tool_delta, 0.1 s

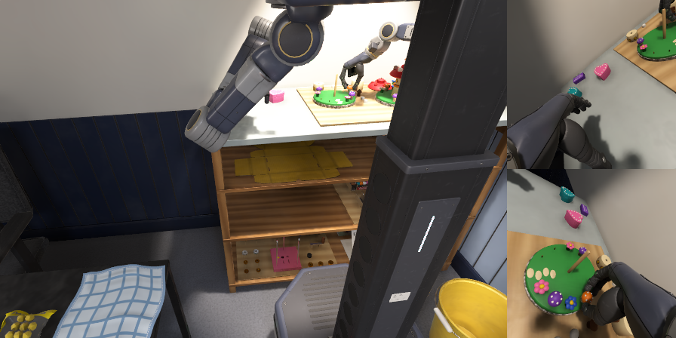R 385 381 1171, 0 100 0, -81 0 59, 18, tips 15 30 124, 24 63 125, 6 62 124, -10 43 56, -22 42 51. L 25 328 948, 0 100 0, 11 0 -99, 96, tips 15 12 123, 21 -106 124, 4 -106 125, -13 -107 122, -28 -104 102. Base. Camera 1303, -2 55 83, 100 3 0

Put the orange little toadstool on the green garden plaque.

R500501508500500500485t502510497i499494498m500497499r500500500l501499501 L500500500500500500500
